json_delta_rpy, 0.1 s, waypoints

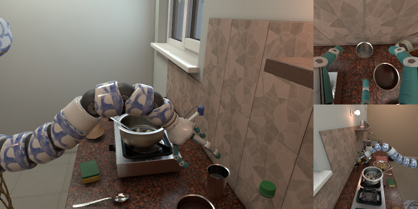R 816 465 998, 51 47 -72, 33 -88 -35, 121, tips 0 -68 147, 59 34 146, -59 34 146. Camera 1021 -138 1403, -50 78 -37, 84 55 3

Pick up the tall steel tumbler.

{"arm": {"position": {"x": -0.5, "y": 0.0, "z": -20.6}, "rotation": {"roll": 0.0, "pitch": 0.0, "yaw": 0.4}, "thumb": {"thumb_x": 0.0, "thumb_y": -0.2, "thumb_z": 0.0}, "index": {"index_x": 0.3, "index_y": 0.1, "index_z": -0.1}, "middle": {"middle_x": -0.4, "middle_y": 0.1, "middle_z": -0.1}}}
